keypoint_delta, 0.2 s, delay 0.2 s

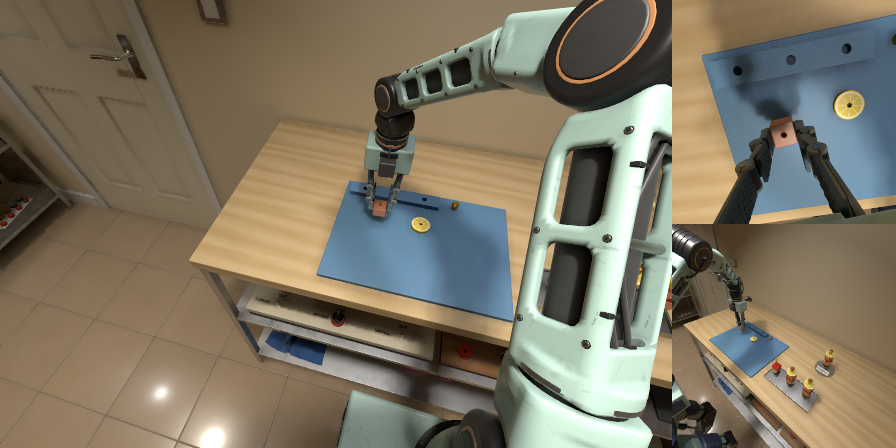R 108 577 531, -1 100 1, 98 1 -19, 30. Base. Camera 659, 0 78 63, 100 0 0

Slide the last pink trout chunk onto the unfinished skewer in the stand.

R585474459506501498497500499 B500500500
